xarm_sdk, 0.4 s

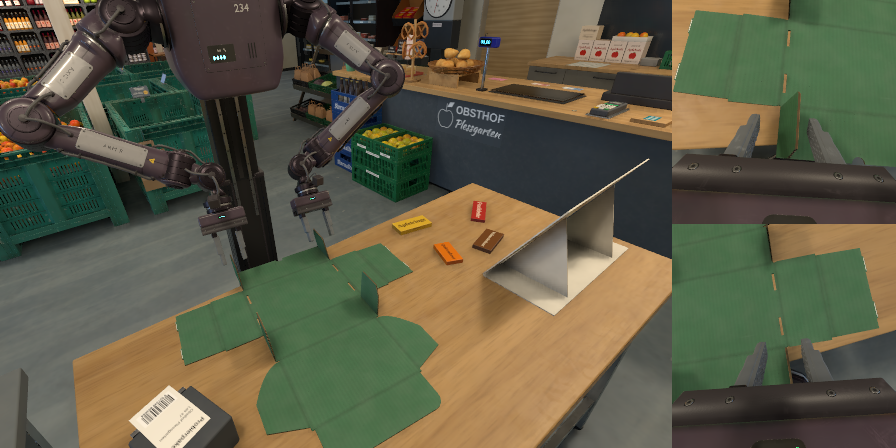R 353 -155 890, 49 -3 -87, -12 -99 -3, 40. L 327 105 849, 59 -4 -81, -3 -100 3, 56. Base. Camera 1125 -273 1427, -75 40 -53, 50 86 -5
right.set_servo_cartesian([352.7, -155.5, 889.6, -177.8, -29.2, -8.1])
right.set_gripper_position(309)
left.set_servo_cartesian([327.3, 105.2, 848.5, 178.2, -36.3, -0.6])
left.set_gripper_position(432)
base.move(0.0, 0.0, 0.0)

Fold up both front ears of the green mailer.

right.set_servo_cartesian([352.9, -153.8, 888.0, -180.1, -30.0, -2.5])
left.set_servo_cartesian([322.7, 110.1, 831.1, 177.6, -42.0, -0.7])
base.move(0.0, 0.1, 0.0)
